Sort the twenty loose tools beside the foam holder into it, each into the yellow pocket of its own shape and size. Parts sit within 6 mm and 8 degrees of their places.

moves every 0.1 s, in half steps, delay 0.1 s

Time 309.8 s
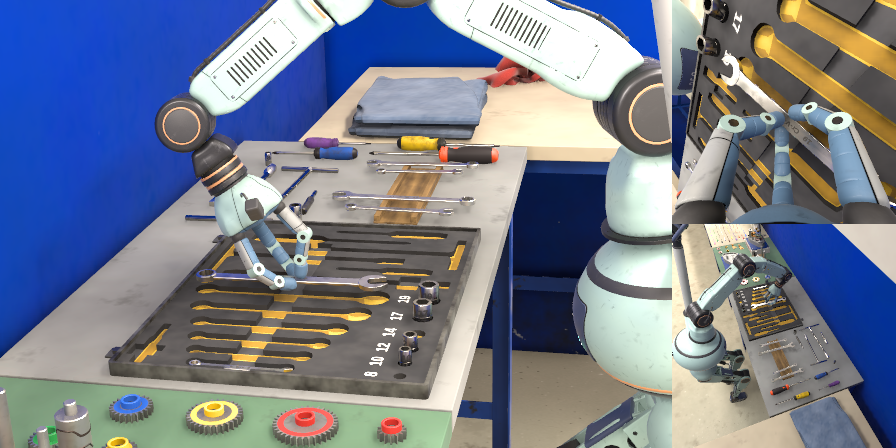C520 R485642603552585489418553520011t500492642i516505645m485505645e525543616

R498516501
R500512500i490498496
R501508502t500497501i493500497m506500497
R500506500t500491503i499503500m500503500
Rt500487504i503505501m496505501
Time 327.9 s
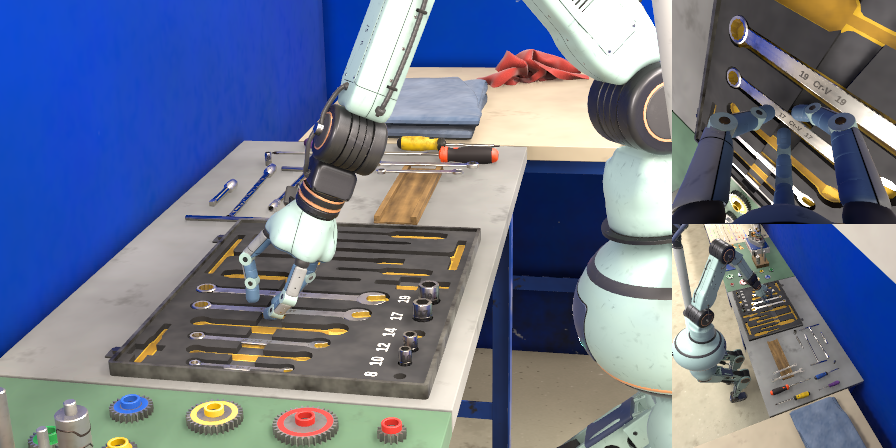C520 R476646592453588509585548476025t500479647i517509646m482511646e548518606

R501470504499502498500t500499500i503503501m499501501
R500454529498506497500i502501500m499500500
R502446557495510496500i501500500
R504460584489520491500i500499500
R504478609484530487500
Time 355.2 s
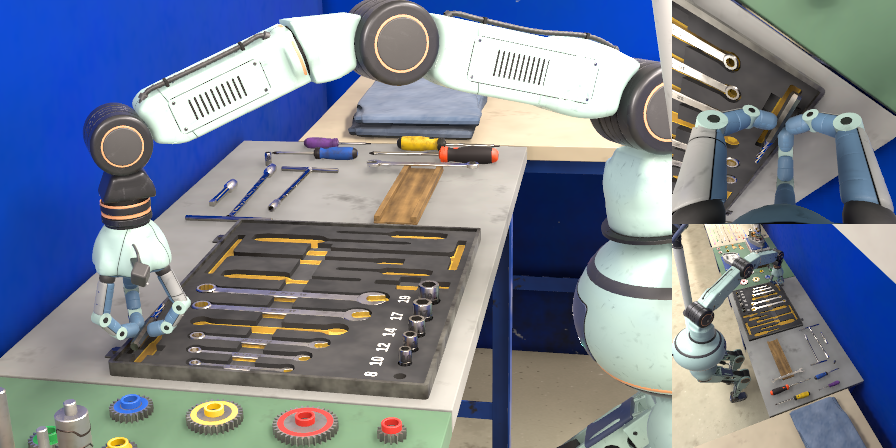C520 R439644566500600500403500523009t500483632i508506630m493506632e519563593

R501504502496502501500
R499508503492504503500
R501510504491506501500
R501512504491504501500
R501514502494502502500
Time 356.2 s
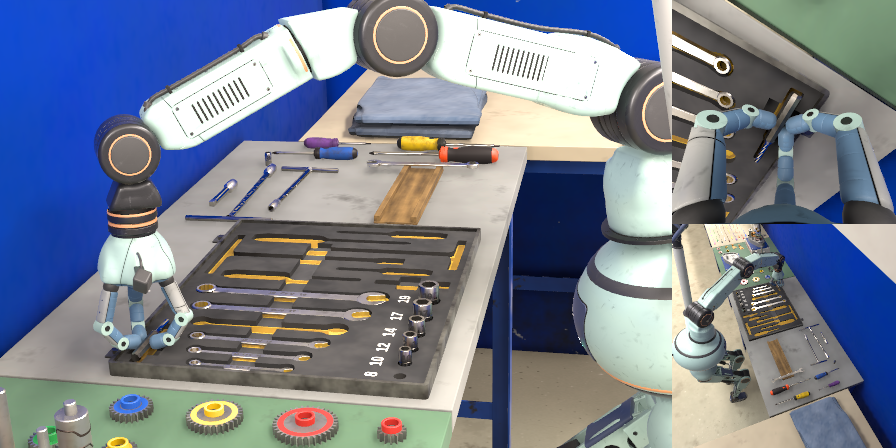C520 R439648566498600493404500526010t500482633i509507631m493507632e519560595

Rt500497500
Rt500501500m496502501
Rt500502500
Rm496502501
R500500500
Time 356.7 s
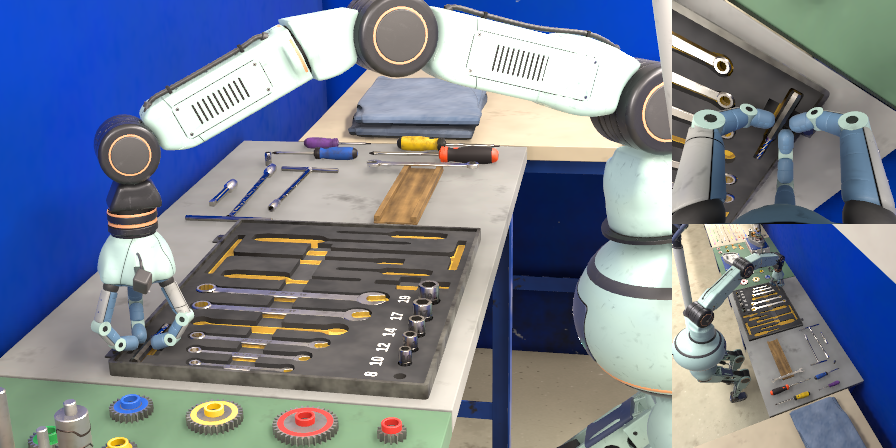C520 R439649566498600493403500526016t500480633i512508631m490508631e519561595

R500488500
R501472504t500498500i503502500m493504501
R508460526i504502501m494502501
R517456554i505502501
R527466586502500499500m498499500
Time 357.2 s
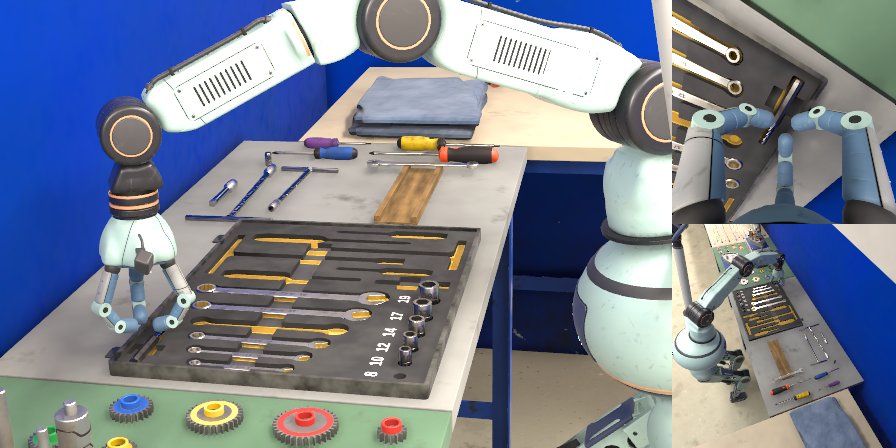C520 R440642570498600493404500526023t500479633i515510631m483511633e521556597

R533480608i502500501
R538490619502500499500i501500501
R539496618503500498500i501500501
R539500618t500501500
R538500619
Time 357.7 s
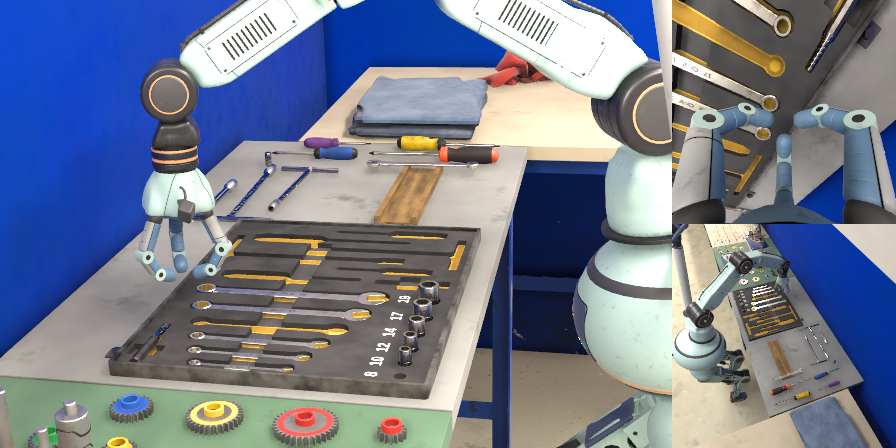C520 R450638600498600495403500526026t500479633i518511633m482510633e528540611

R537500622504500499500
R538500619
R538500619503500498500
R538500619
R537500622503498498500
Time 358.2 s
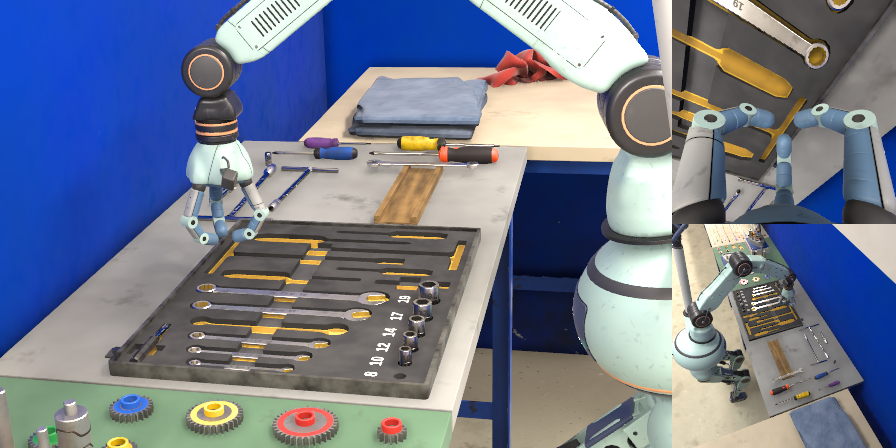C520 R460638633499600497403500526025t500479633i518510633m482510633e534532625

R538500619504498499500
R539500621504500499500
R538500619
R533502606503500498500
R528504590
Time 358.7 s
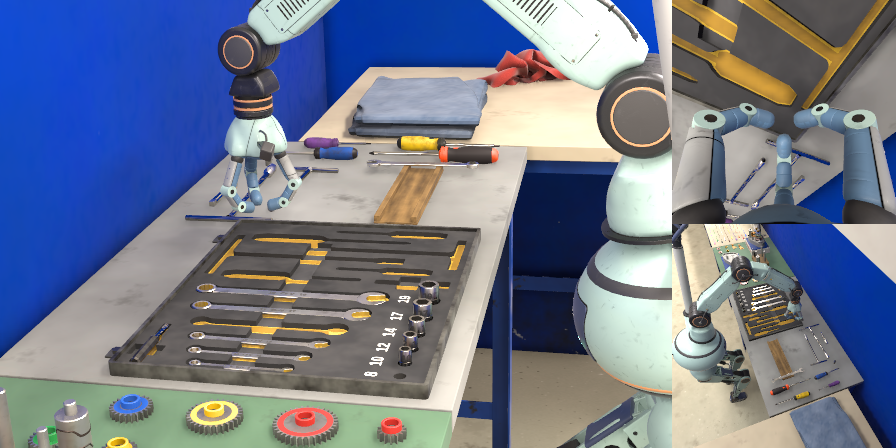C520 R470638666499600499403500525025t500479633i518510633m482510633e539530639

R521508566
R514508541503500501500
R506504520
hold
hold
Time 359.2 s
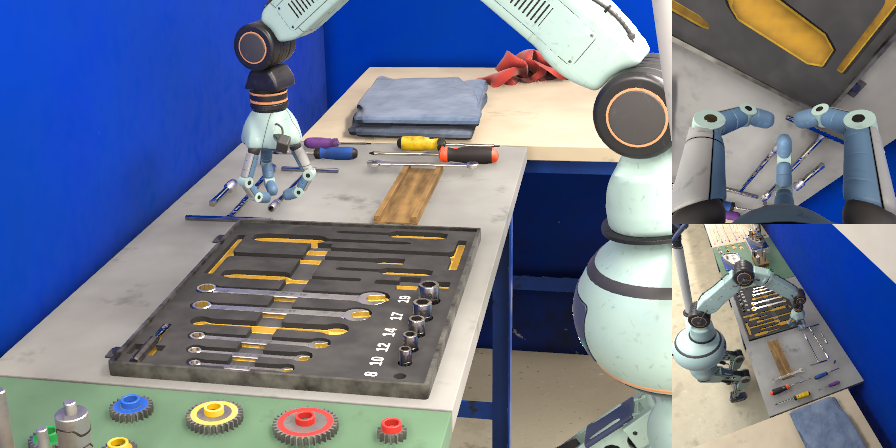C520 R475640679500600500403500525025t500479633i518510633m482510633e540531645

hold
B500498500
R500500500 B500495500
B501490500
B503484500
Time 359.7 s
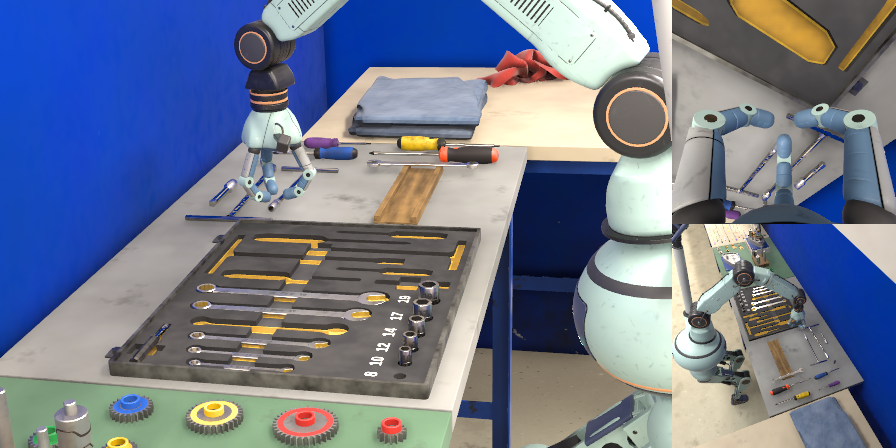C520 R475640680500600501403500525025t500479633i518510633m482510633e540531646

B504478499
R499502503 B504474499
B504470499
B505468500
B506465500
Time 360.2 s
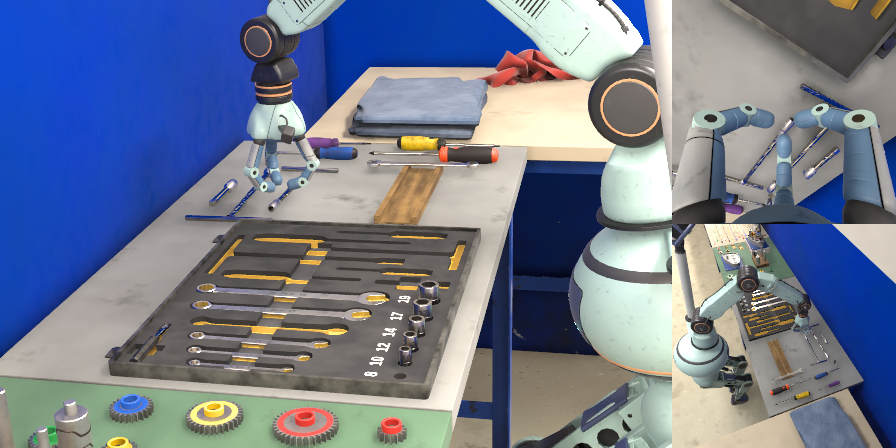C520 R476640694500600501403500526025t500479633i518510633m482510633e541531658

B506465499
B506464499
B505465499
B505466499
B505469499
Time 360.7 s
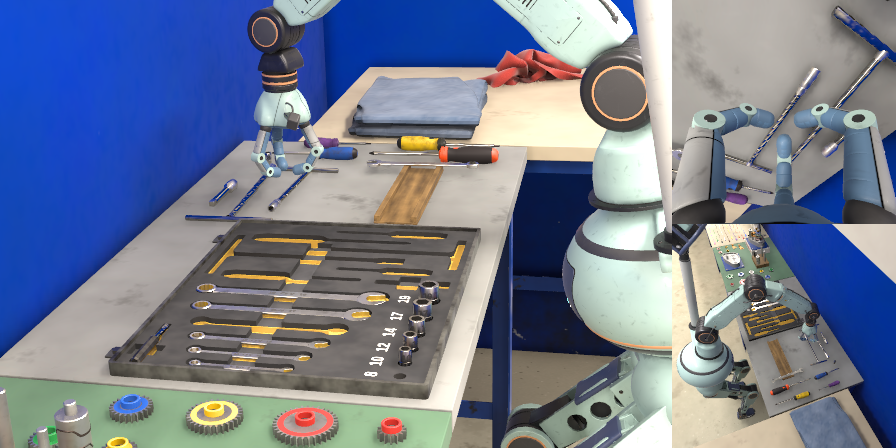C520 R477640714500600500403500526025t500479633i518510633m482510633e542531678

B504472500
B504476500
B503480500
B502486500
B501491500
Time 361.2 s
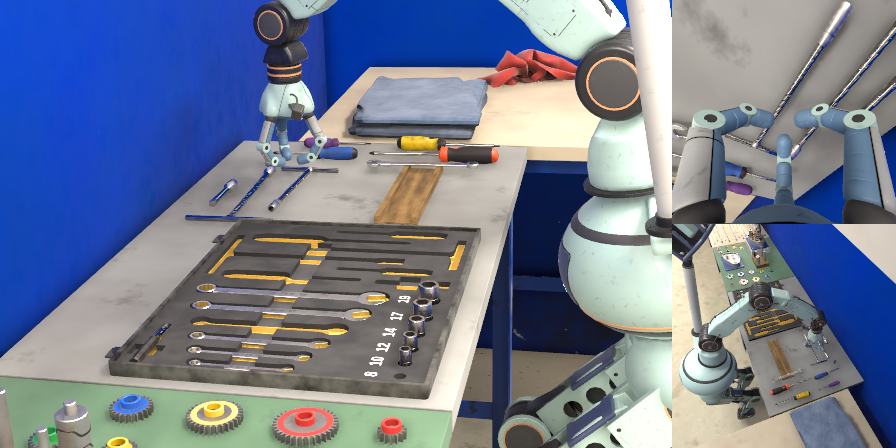C520 R478640728500600500403500526025t500479633i518510633m482510633e543531693

hold
hold
hold
R501514502
R502528503
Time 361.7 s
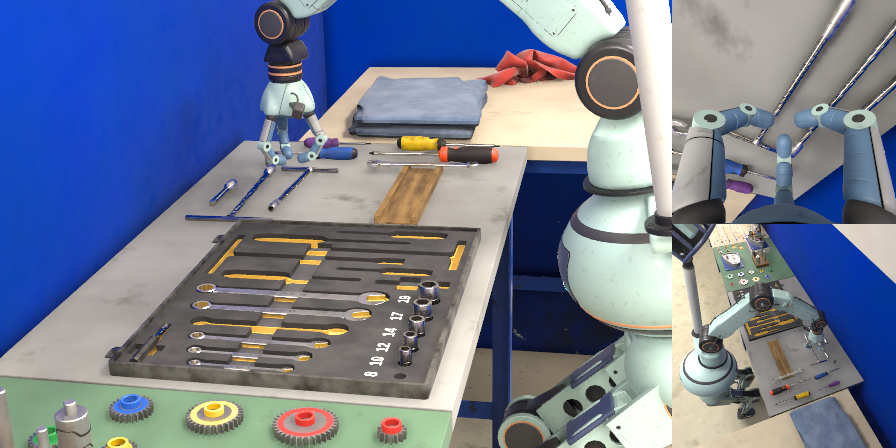C520 R478640729500600500403499526025t500479633i518510633m482510633e544531695

R502540506
R502544506
R502538503
R501526502t500505500i496497500m504497500
R500514500
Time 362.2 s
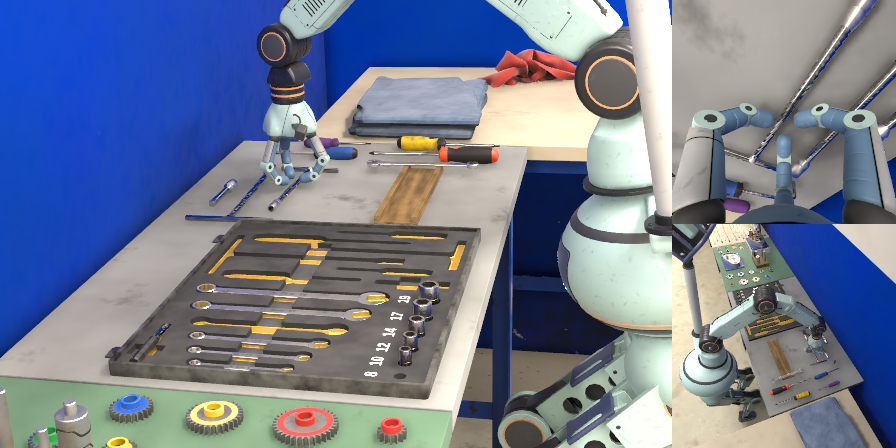C520 R479650730500600500403500526025t500480633i518510633m482510632e541536697

Ri496497500m504498500
R500502500t500504500i495498500m504498500
Rt500504500i495498500m504498500
Rt500501500i495498500m504498500
Rt500498500i495497500m504497500
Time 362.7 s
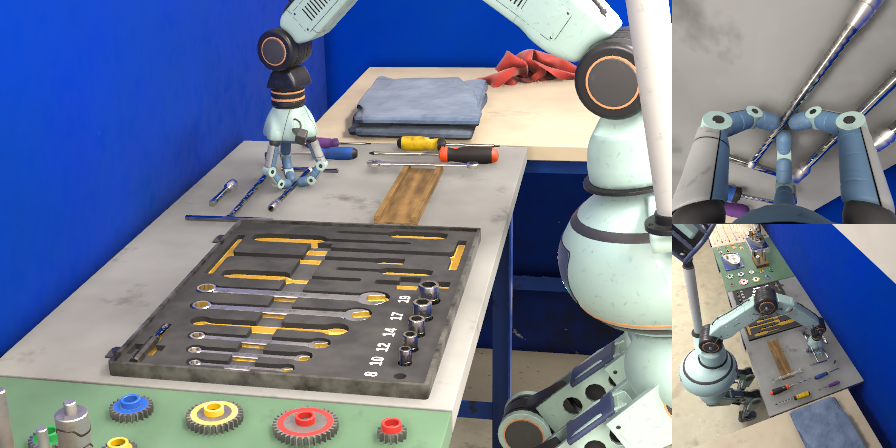C520 R479652731500600500403500526012t500486633i511508633m488507633e540537698

Ri495496500m505497500
Ri495496499
Ri495496499m505497500
Rt500501500i499498499m501499499
Rt500504499i497497497m503498497
Rt500506497i494496494m506496494
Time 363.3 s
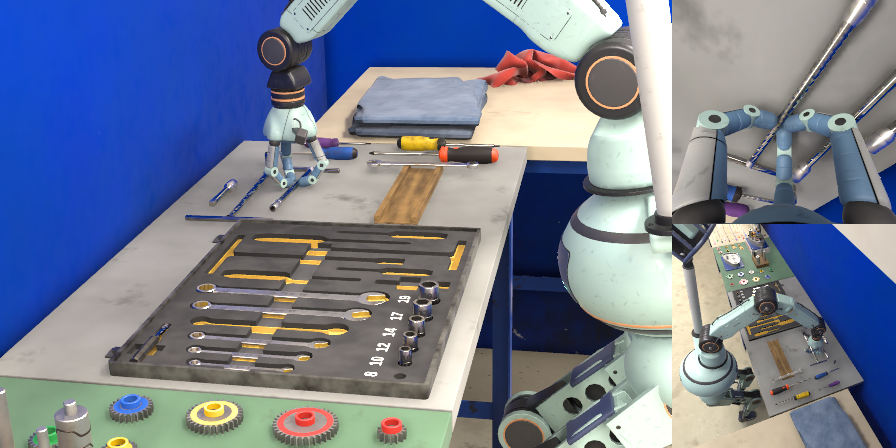C520 R479652731500600500403500526007t500483633i507504634m493505634e540537698

Rt500507496i492495493m507496494
Ri493495494
R500492500
R500478500500502500500
R505460489500504500500
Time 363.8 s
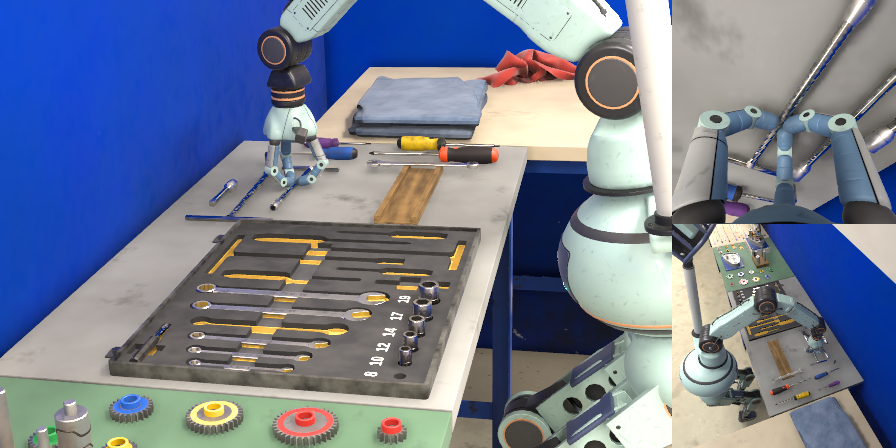C520 R479651731500600500403500526005t500484632i506505633m494505632e540536698

R514446471500508500500
R525446441500520500500
R541460411500538500500
R551478393500552500500
R553490386499556498500
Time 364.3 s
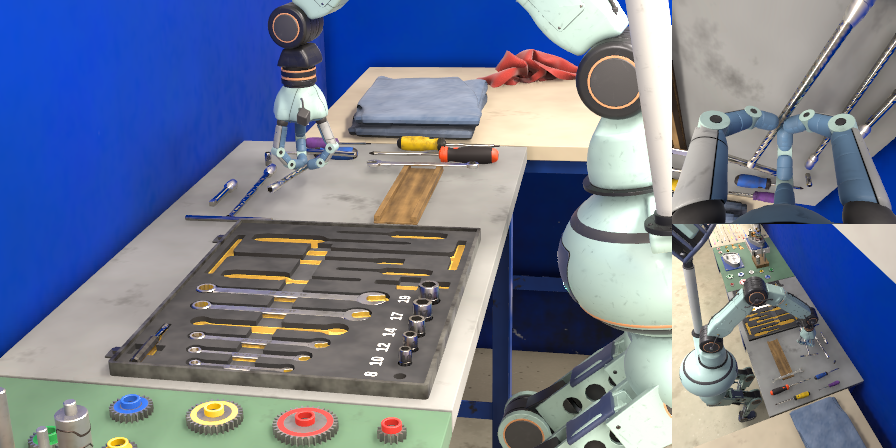C520 R486639715499600501411499546005t500485632i506505633m494505632e548525690

R555496385499556498500
R555498385499556498500
R553498386497556499500
R553500386497556499500
R555500385499556498500
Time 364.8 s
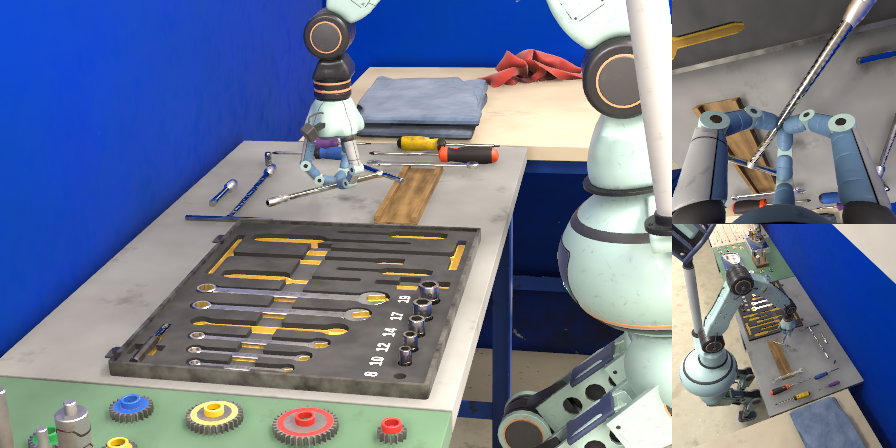C520 R501639684499600500447499585005t500485632i506505633m494505632e559514676

R554500384500556500500
R554500384498556501500
R553500386497556499500
R551506390497554499500
R543512403497548499500
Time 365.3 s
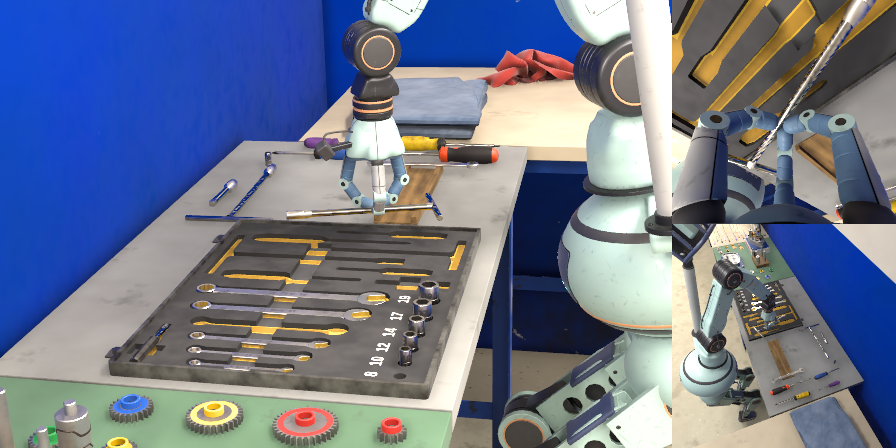C520 R515639653499600501497499600005t500485632i506505633m494505632e567508666

R533518427499538498500
R520522455499526498500
R509518477497516499500
R504510492
hold
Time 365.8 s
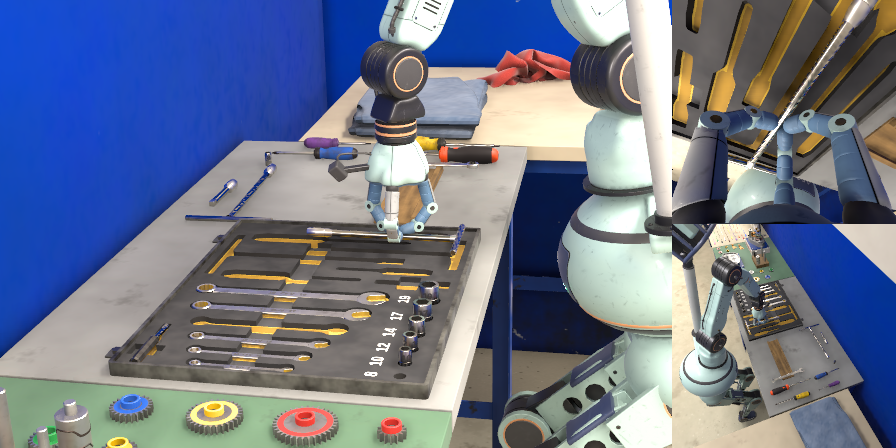C520 R522644638500600500523500597005t500485632i506505633m494505632e566509660

R500498500
hold
hold
R498510501502500499500
R497522502504502499500
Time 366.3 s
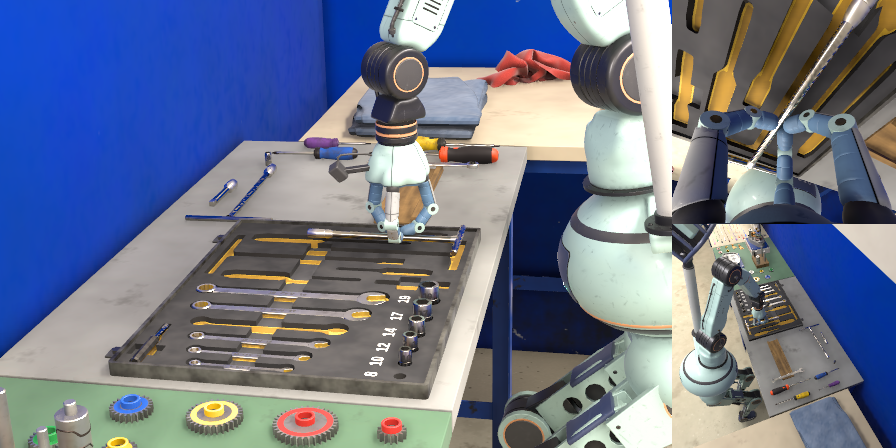C520 R522644638500600500523500597005t500485632i506505633m494505632e565509660

R498522501
R500516500t500505497
R500508500t500504498i497497496m503497497
R500504500t500501499i504501498m496501499
R500502500t500498500i509504500m492503500
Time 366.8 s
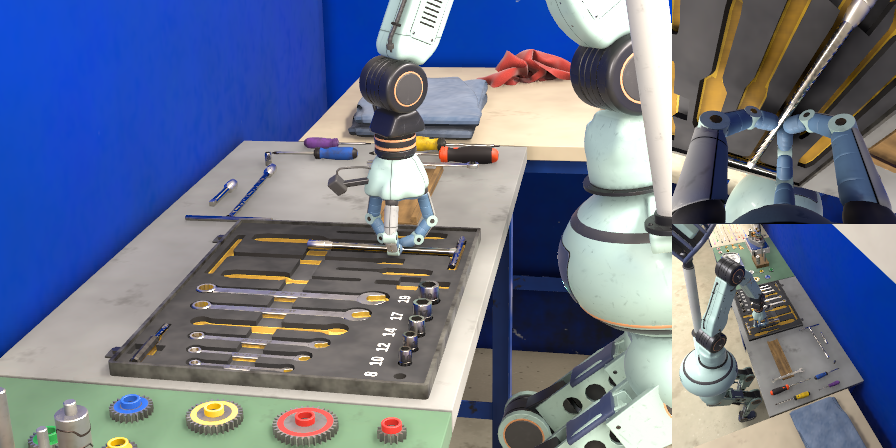C520 R522649639500600502524498597005t500485632i506505633m494505632e561512659

Rm491503500
Ri507503501m493503501
Rm497502501
R500498500i501500500
R500486500
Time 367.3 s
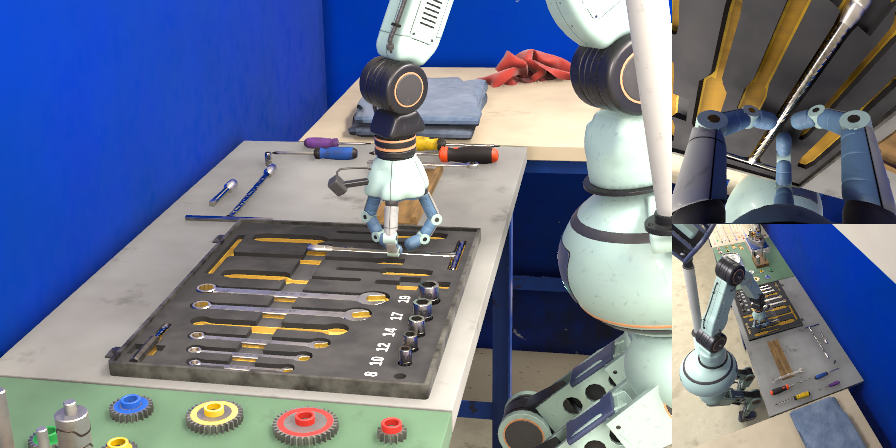C520 R522649639500600502524498597019t500483632i515509633m485509632e561512659

R498472504500498500500t500497500i503502500m497502500
R485462520500494500500
R467458540500488500500
R446470563499472498500
R431482583499454498500
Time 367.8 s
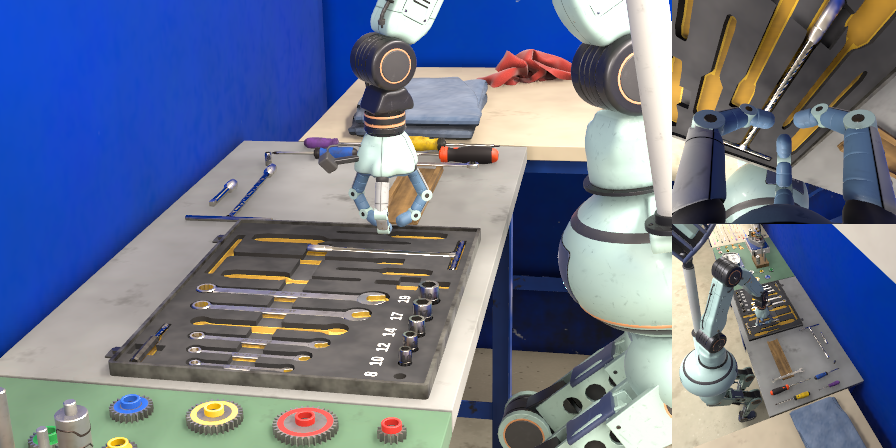C520 R517640645500600501517499599025t500480632i518510633m482510633e566509662

R425492592500444500500
R422496595500440500500
R422500595500440500500
R422502595501440502500
R423502593501440502500
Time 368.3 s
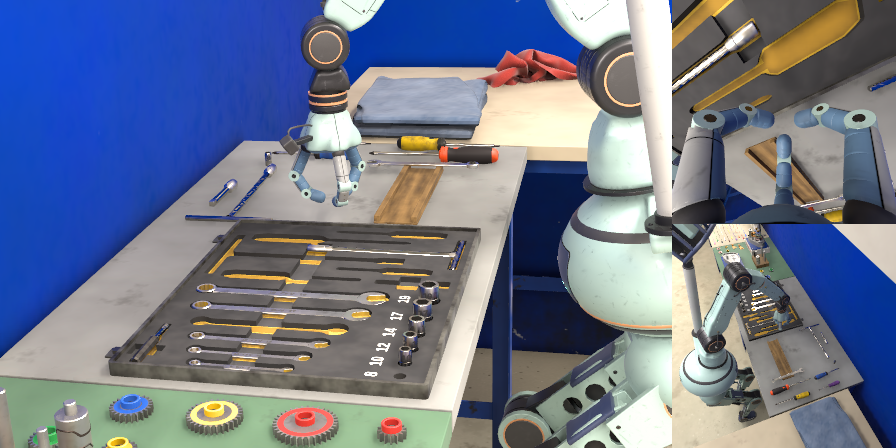C520 R496639670500600500465500594026t500480632i518511633m482511633e558514670

R422500592501442502500
R422500592501442502500
R423500593501442502500
R423502593500442500500
R425504592500442500500
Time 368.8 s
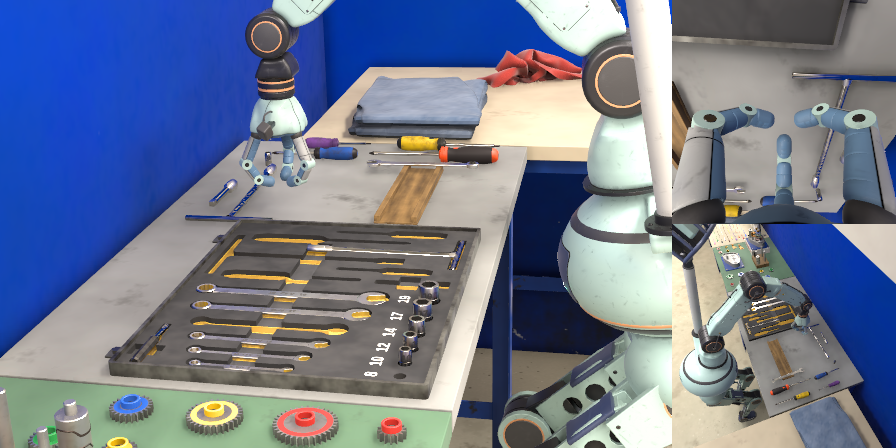C520 R475639696500600500421500561026t500480632i518511633m482511633e545525680

R431508583501446502500
R442510571501454502500
R459514547501468502500
R476516529501478502500
R489510512
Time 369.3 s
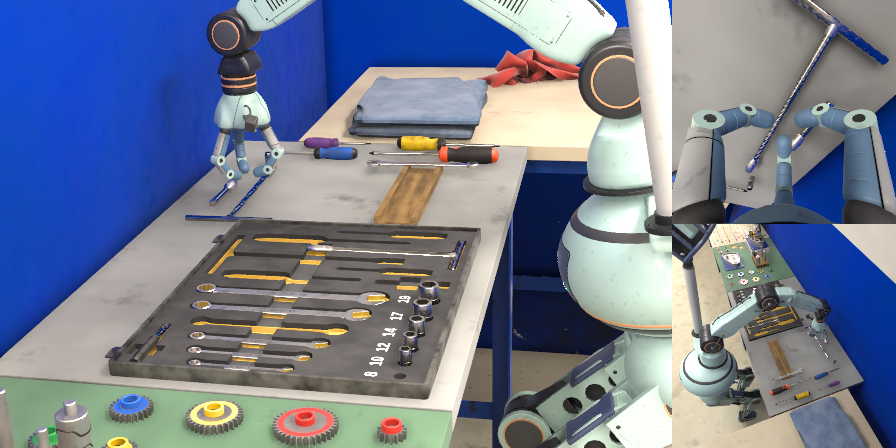C520 R460641714500600499403501524026t500480632i518511633m482511633e534540689

hold
R500500500501500502500
hold
R500502500
R500512500
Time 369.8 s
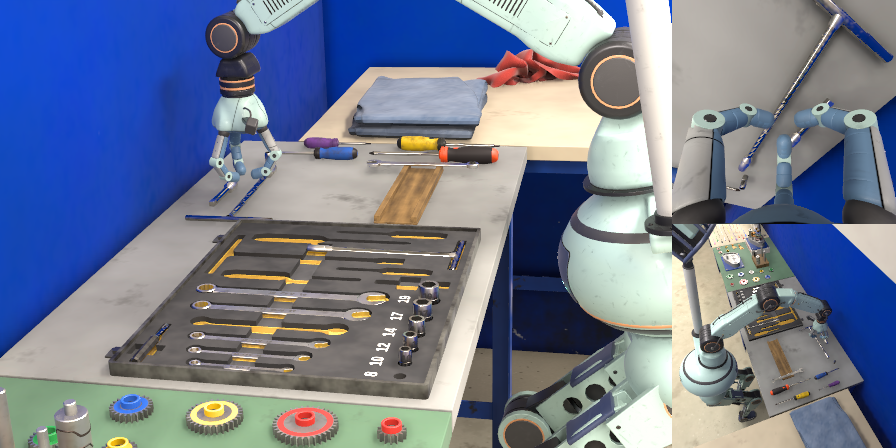C520 R459642715500600500402499522026t500480632i518511633m482511633e533542690

R500522500
R500530500
R500534500
R502530499
R500522500t500506500i496497500m504497500
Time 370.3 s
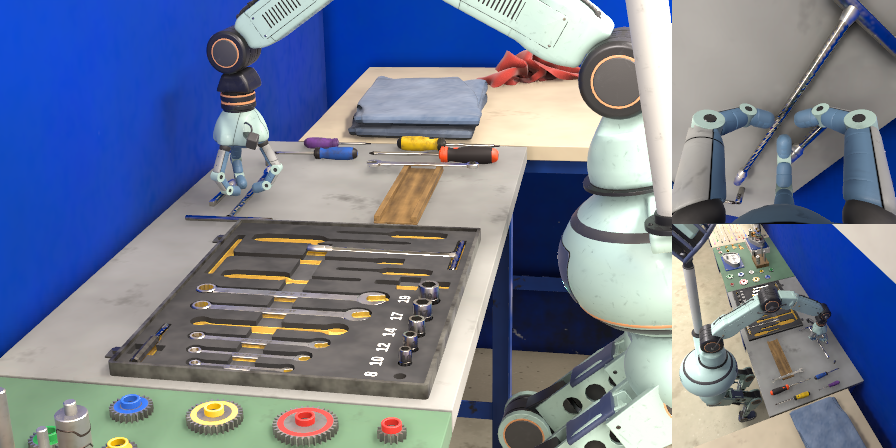C520 R459649715500600500402500522026t500480632i518511633m482511633e531545691

R500512500
R500506500i496497500m504497500
Rt500504500i495498500m505497500
Rt500498500i495498500m505498500
Ri495498500m505498500
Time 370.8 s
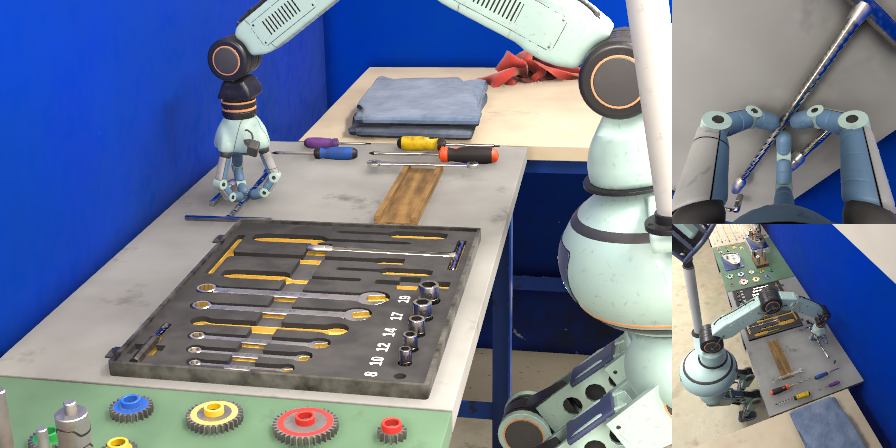C520 R459652715499600500402499522014t500486633i513508633m487508633e531546691

Ri495497500m505497500
Ri495497499m505497499
Ri495497499m505497499
Ri495497499m505496499
Rt500501500i499499499m501499499
